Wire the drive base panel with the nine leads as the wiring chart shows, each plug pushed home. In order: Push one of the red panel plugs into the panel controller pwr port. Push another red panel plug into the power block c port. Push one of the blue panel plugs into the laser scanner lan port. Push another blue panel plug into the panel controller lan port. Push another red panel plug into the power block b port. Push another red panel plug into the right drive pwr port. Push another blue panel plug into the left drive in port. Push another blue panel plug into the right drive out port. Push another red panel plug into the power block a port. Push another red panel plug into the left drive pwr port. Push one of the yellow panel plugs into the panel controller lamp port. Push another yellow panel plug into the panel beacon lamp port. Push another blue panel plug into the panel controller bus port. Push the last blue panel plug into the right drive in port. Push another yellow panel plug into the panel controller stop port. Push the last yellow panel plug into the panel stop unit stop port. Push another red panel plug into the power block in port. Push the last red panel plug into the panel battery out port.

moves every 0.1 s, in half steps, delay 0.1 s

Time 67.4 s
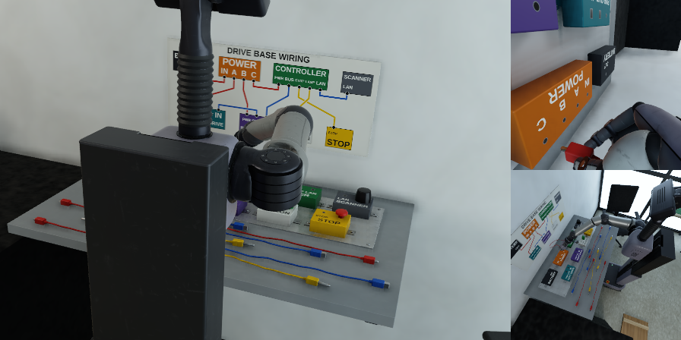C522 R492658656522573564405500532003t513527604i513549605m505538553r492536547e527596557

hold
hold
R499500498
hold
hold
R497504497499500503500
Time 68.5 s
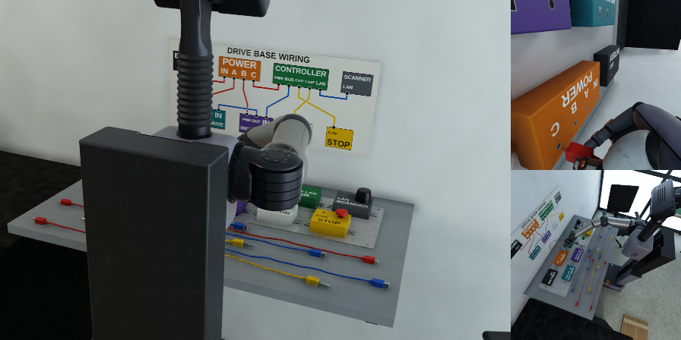C522 R491663656520575563406498533003t513527604i513549605m505538553r492536547e526601557

R497510499
hold
hold
hold
R499508498t504528487i505473486
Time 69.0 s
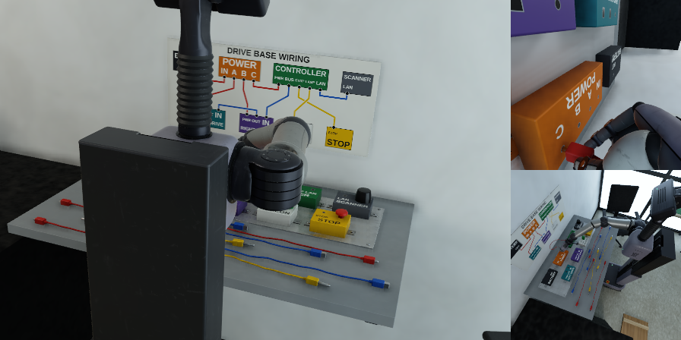C522 R491664656520574564406498533003t513527604i513549605m505538553r492536547e526602557

R501514497t505529486i506473485
R504518499i506472485
R506522498
R506526500
R506528500
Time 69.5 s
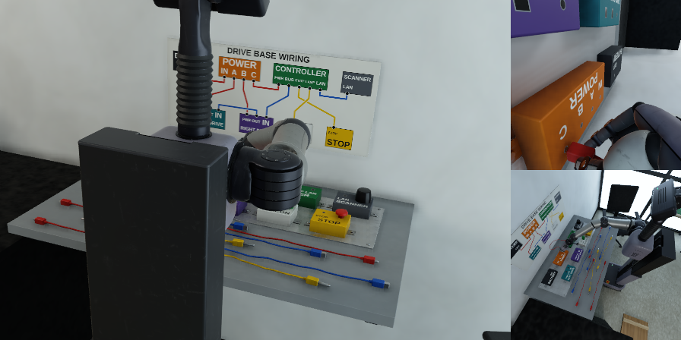C522 R491665656520574564406497533002t512528604i513549605m505538553r492536547e526603557

R506532500
R508534499
R508528499
R506526500t505527487i506470483
R503520501496500499500
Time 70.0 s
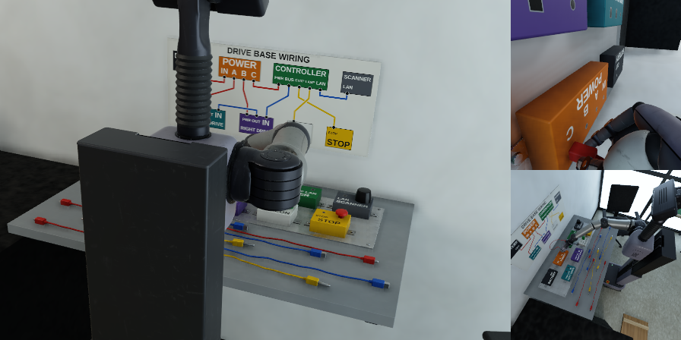C522 R492667655520574565406497533002t510530603i513550606m505538553r492536547e526605557

R501512502
hold
hold
hold
hold
R500500500
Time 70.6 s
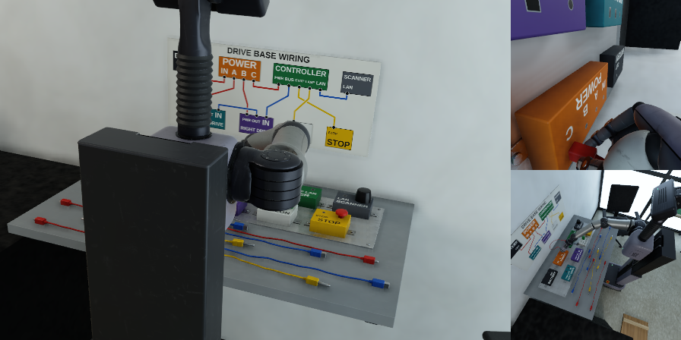C522 R492667655520574564406497533002t511529603i513550606m505538553r492536547e526605557

R498490501t504521491i505476489
R498488501t501507498i501492498
Rt499500500i500501500
Rt499499500i500502500
Rt499498499i500503499
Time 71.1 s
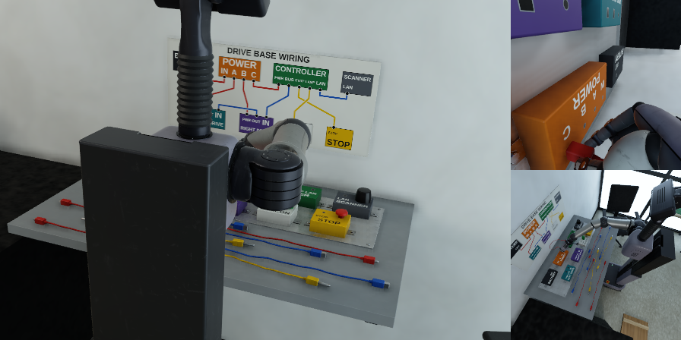C522 R492666656520575563406498533005t511527604i513551606m505538553r492536547e526603557

Rt499497499i500504499
Rt500495500i499506500m500498503r500499504
Rt501496501i499504500m500499503
Ri500501500m500499506r500500505
R497498499r500499505
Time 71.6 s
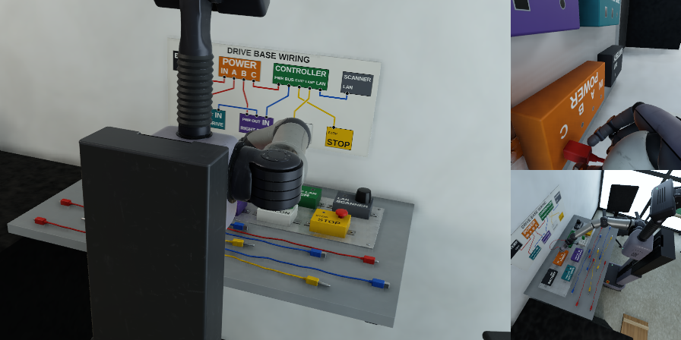C522 R492665656520575563406498533012t511522604i512557605m505537556r492535550e526603557

R497496499t501500500
Rm500500502r500499503
R499496496m500500502
R499500490502500499500
R496504482m500500502
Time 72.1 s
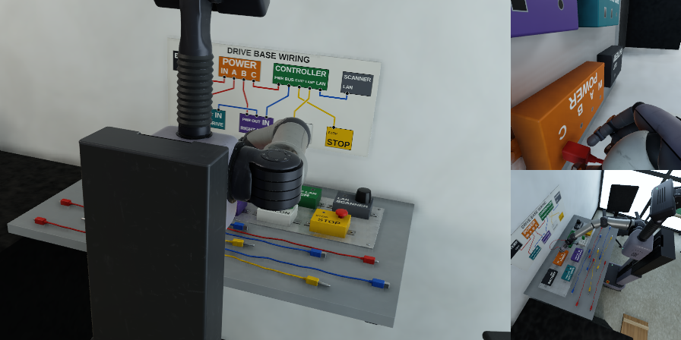C522 R491665655520575563406498533012t512522604i513557605m505536561r492534555e526602557

R492498471500502500500
R485486459497504503500t501498500i500502500
R481474445487508507500
R480464437478512510500t500498500
R480460433465516515500
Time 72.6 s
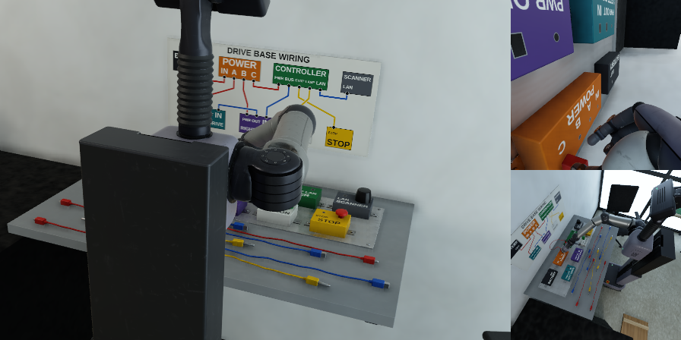C522 R489663649520577561406497535014t513520604i513558605m506536562r492534555e528594556

R480456433455520518500
R478456433449524523500
R477456434444526526500
R475462435443526531500
R473468435444528535500
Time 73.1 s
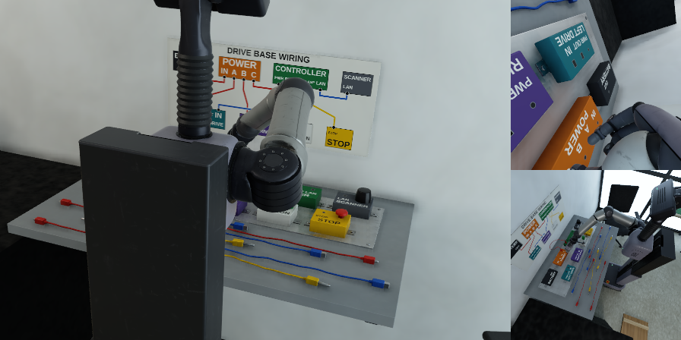C522 R485655635515594531413497550015t513520604i513559605m505536562r492534555e525578553

R472476433448528538500
R470482434450528539500
R467490431453530540500
R467496431456532539500
R466500429463538539500
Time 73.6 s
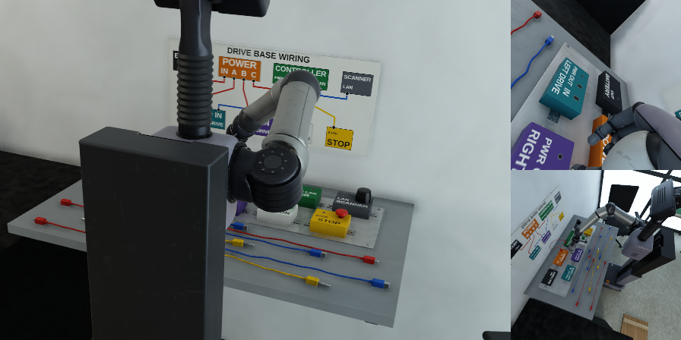C522 R479652621492600495426497567015t513520604i513559605m505536562r492534555e528573551

R467502431468544537500
R466508436475550532500
R467512442481556530500
R469520449487560528500
R470528458489562527500
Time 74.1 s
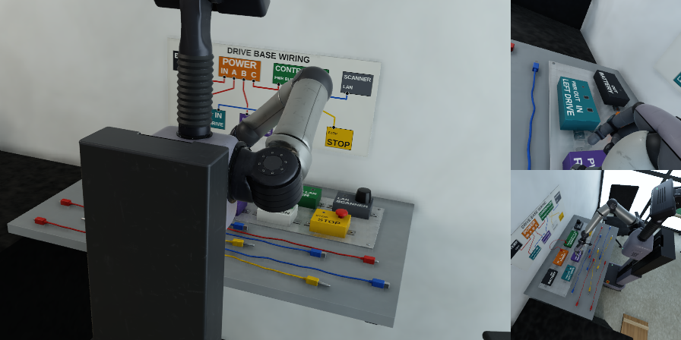C522 R471653608464592485452496588015t513520604i513559605m505536562r492534555e534570547

R472534463491562529500
R472538468493562528500e546566509
R474538469497562527500e548584510
R475538471499562526500e541596513
R478534474502556525500
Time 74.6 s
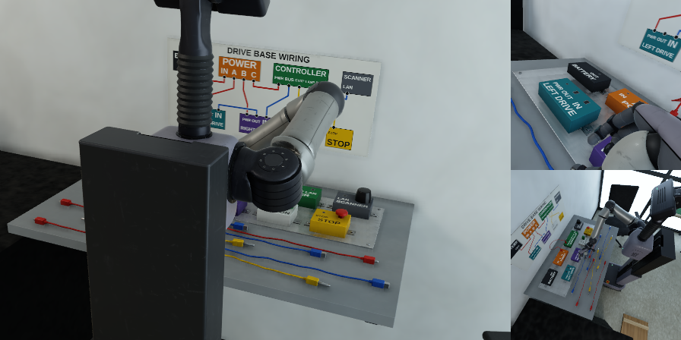C522 R465660601444583500494496600015t513520604i513559605m505536562r492534555e542578548

R479528478504550522500
R483522483504538518500
R486514486504528511500
R490508491503516508500
hold
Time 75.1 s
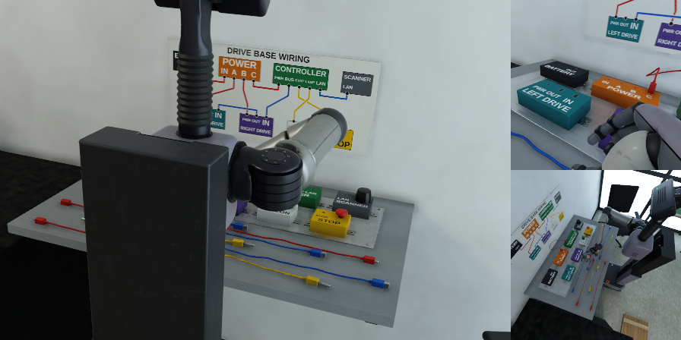C522 R461665598436575519523495597015t513520604i513559605m505536562r492534555e545594550

hold
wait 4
R500500500
R500502500
hold
hold
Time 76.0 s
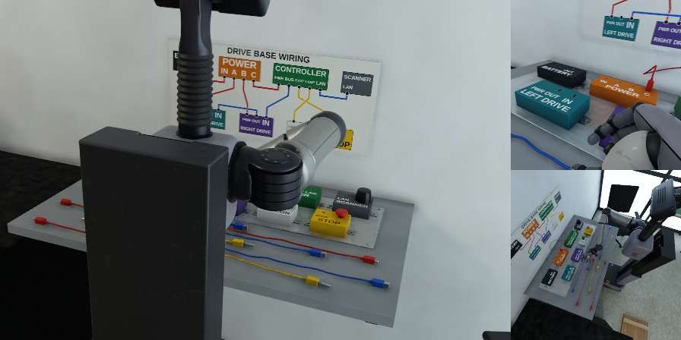C522 R461665598436574520525495597015t513520604i513559605m505536562r492534555e545596550

hold
hold
B500503500
B500513500
B501526500
B501539500
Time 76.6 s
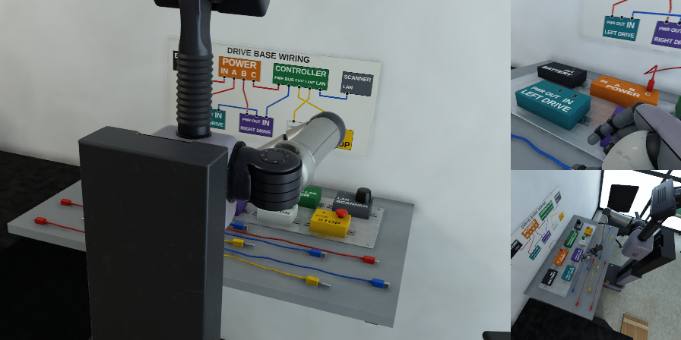C522 R460665598435574521525495597015t513520604i513559605m505536562r492534555e543596551

B501550500
B502557500
B502560500
B502560500
B501557500
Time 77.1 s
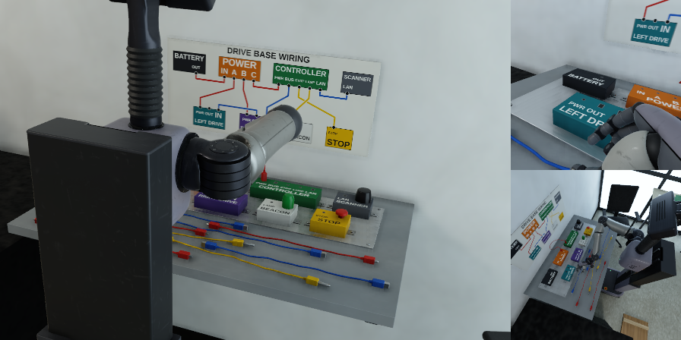C522 R434665608436574520525495597015t513520604i513559605m505536562r492534555e518596561

B501551500
B501542500
R501498497 B501529500
B501515500
hold
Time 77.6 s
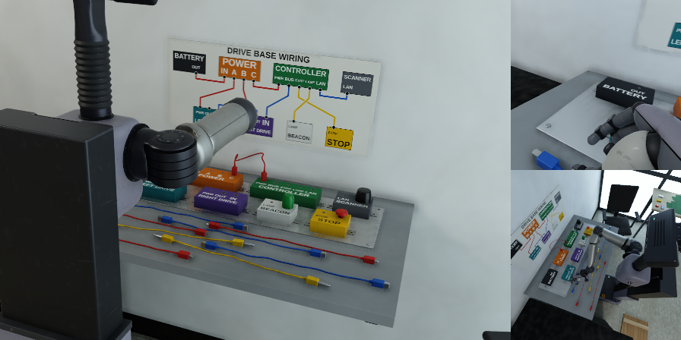C522 R409666617436574520525495597015t513520604i513559605m505536562r492534555e494596570

hold
hold
hold
hold
R492506501t500503500i500497500
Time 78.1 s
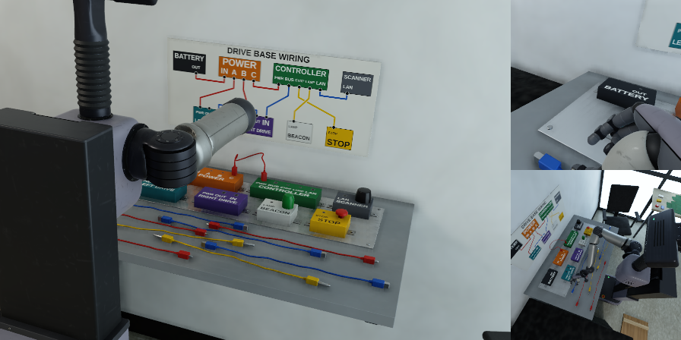C522 R409665618436574520525495597015t513520604i513559605m505536562r492534555e493596570

R486512503t501511498i501489497m500500499r500500498
R473526507499500498500t500504499i500496499m500501500r500500499
R462536512499502496500t501511497i501489497m500500498r500500498
R455544512t499495502i499505502m500500501r500500501
R455546512501502496500
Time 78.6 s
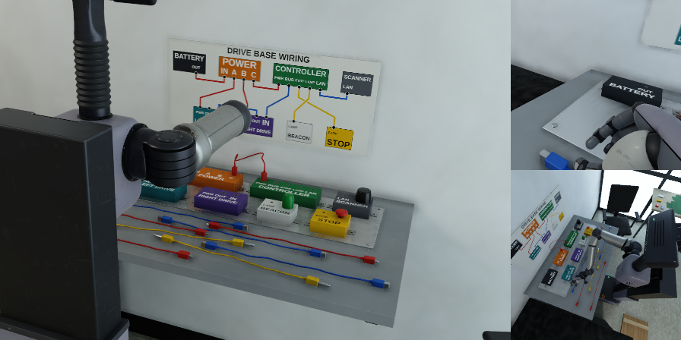C522 R406669619436574520525495597004t513527603i513551604m506537561r492534554e489599572

R465544508t499493502
R475538507
R484528503499500498500
R490518501i500501500
R494510500
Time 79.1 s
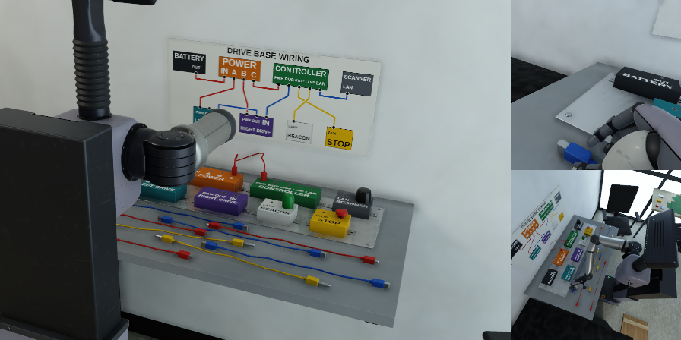C522 R399677621438576521526495596011t512522605i513556606m506536562r492534555e481605575

hold
hold
Rt500505500i500495500
Ri500494500
Rt500505500i500494500
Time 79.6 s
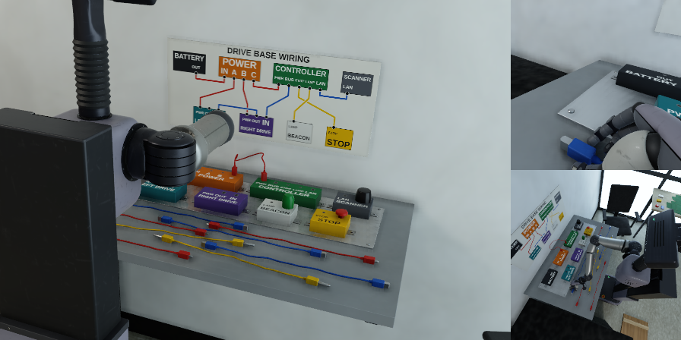C522 R399679621438576520526495596009t512524605i513555606m506536562r492534555e480606575

Rt501505500i501493500
Rt500501500i500498500
Rt501509497i502489496m500500499r500500499
Rt502519493i504481492m500500497r500500498
Rt503526489i505476488
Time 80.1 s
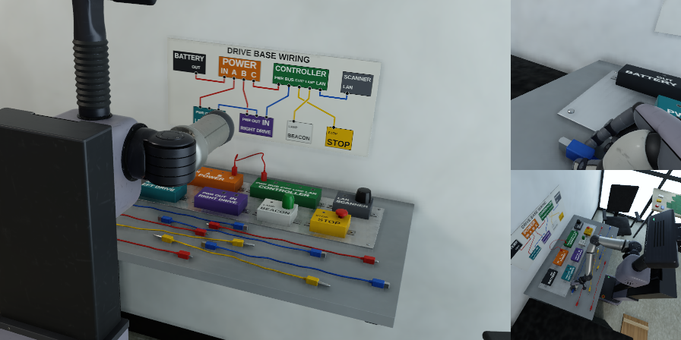C522 R399678621438576520526495596004t512526605i513550606m506536562r492534555e480606575

Rm500500497r500500498
Rt506524490i500476488m500500497r500500498
Rr500500498
Rm500500497r500500498
hold
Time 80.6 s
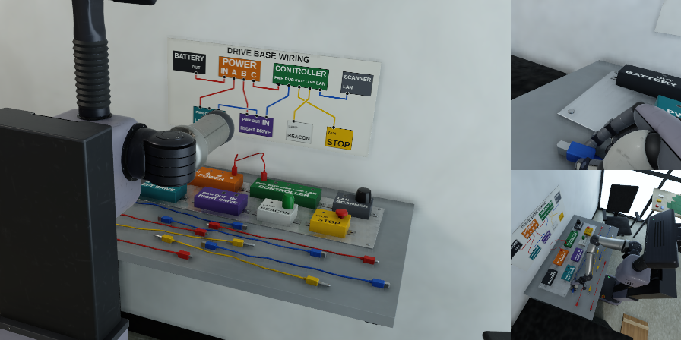C522 R399678621438576520526495596002t511528604i513549605m506537558r492534552e480606575

Rt506525489m500500497r500500498
hold
R500498500
R500490500m500501498r500501498
R504480499
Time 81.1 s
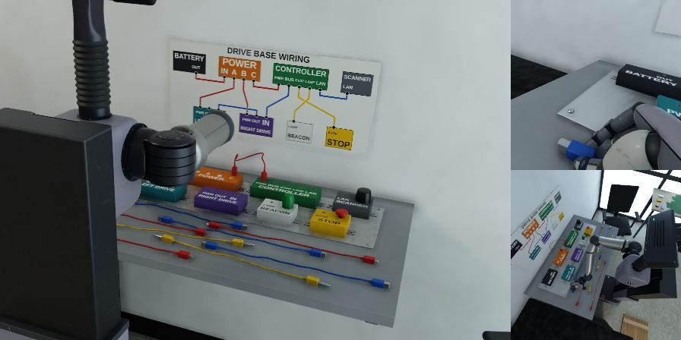C522 R399679621438576520526495596002t512528604i513549605m506537554r492534549e480606575

R512466498499498498500
R521454495497492492500
R540450492497484484500i505476488r500501499
R558452490494474472500
R572458487493464462500
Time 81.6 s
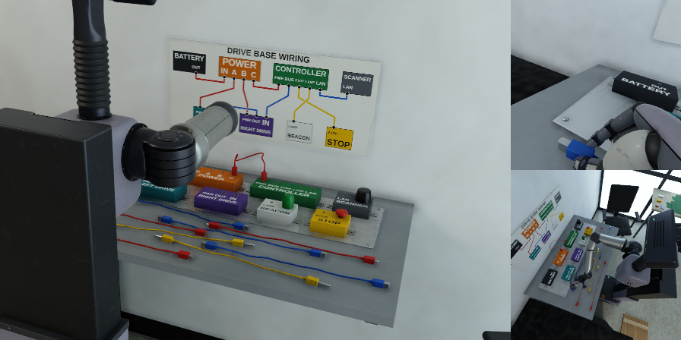C522 R403671620441579516521495598003t513528604i513549605m506538553r492535547e484594574

R584464485493458456500
R589466483495454451500
R591468482499454449500
R593468482503454448500
R593470482505454449500
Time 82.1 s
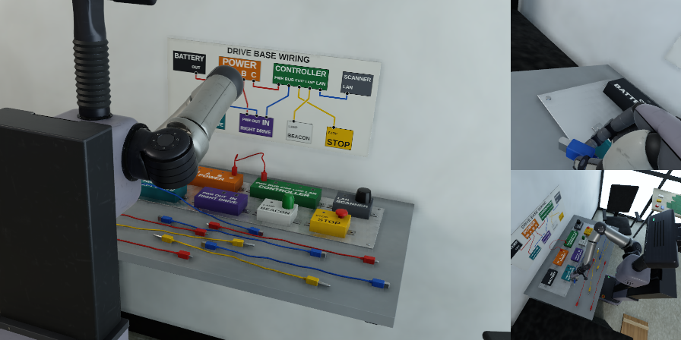C522 R419666617463593502493496600003t513528604i513549605m506538553r492536547e484574569

R593470482507452449500
R593470480512452449500
R594472477516452450500
R594472477519454451500
R594474477522454454500e528464454
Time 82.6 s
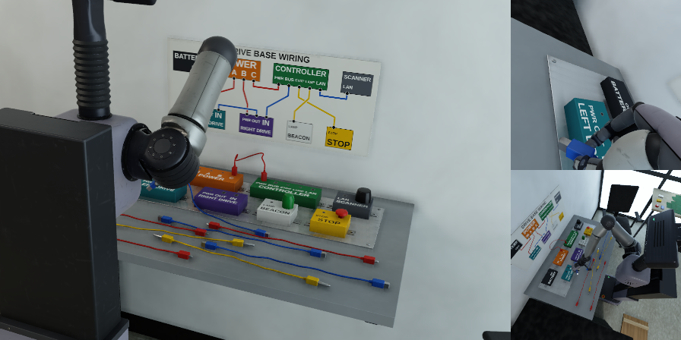C522 R439660613497600502460497592003t513528604i513549605m506538553r492536547e481557560

R593474475524454455500e542472451
R595474475527454456500
R595474475532454459500
R595476475535452460500
R594476473536452464500
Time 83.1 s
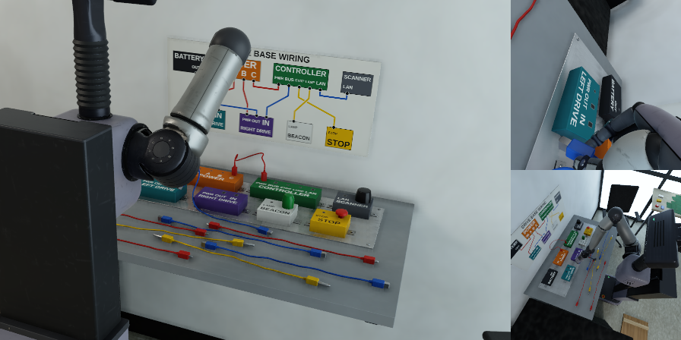C522 R459655610523595523433499574003t513528604i513549605m506538553r492536547e489552549

R594476473539454467500
R596478472541454471500
R593478475541456473500
R587482476541458477500
R570484482534466482500
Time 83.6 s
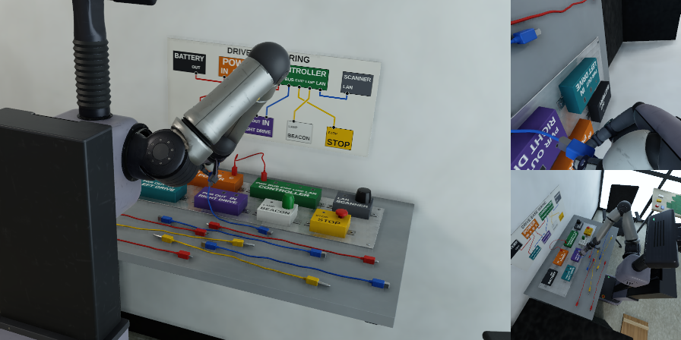C522 R478650606530578556412499548003t513528604i513549605m506538553r492536547e511557531

R552490486525476487500
R529494492514486493500
hold
Rt502525489
hold
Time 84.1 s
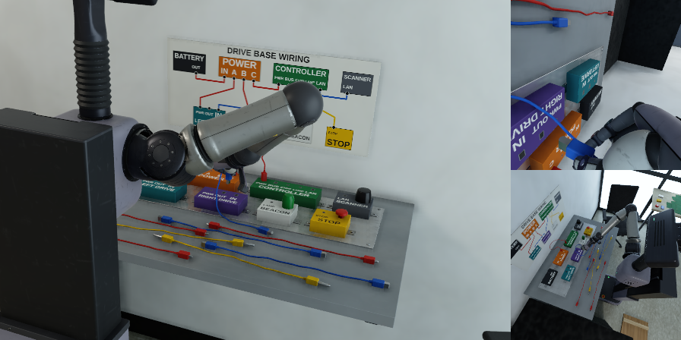C522 R489647604525565572406500533003t514528604i513549605m506538553r492536547e525571513

hold
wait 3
R498498501
hold
hold
B500497500
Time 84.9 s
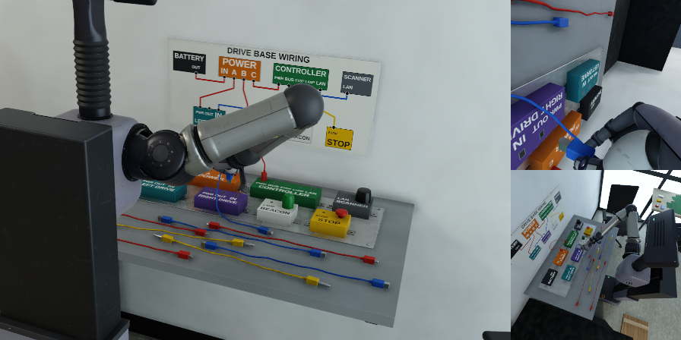C522 R489647604525564572406500533002t513528604i513549605m506538553r492536547e525572513

R498498501 B498489500
B496478500
B494467500
B492457499
B490449499
